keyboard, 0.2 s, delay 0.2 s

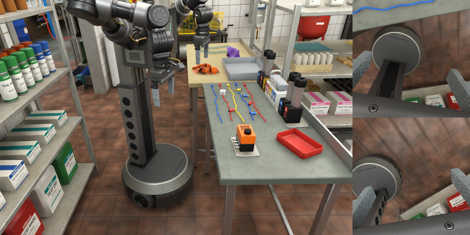R -63 401 854, 0 100 0, -42 0 -91, 110. L 119 370 1231, 0 100 0, -42 0 -91, 110. Base. Camera 660, -2 50 86, 100 4 0

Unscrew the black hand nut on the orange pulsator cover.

R> a1 B 18 -1 -6.2
